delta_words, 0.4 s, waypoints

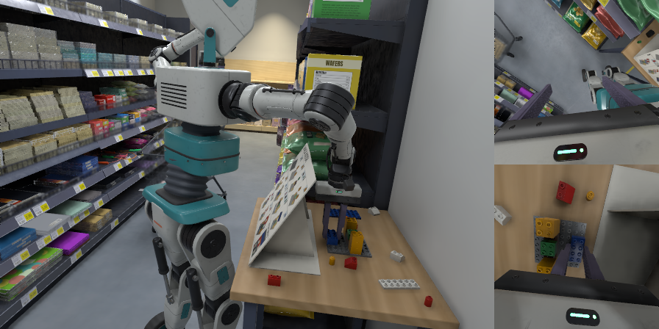R 291 489 920, 0 100 0, -99 0 12, 31. L -156 111 1494, 0 100 0, 65 0 -76, 128. Base. Camera 520, 2 29 96, 100 -5 0

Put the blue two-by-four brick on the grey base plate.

R down 11 tipaway 0 close 31 L right 2 near 1 tipaway 0 B500500500
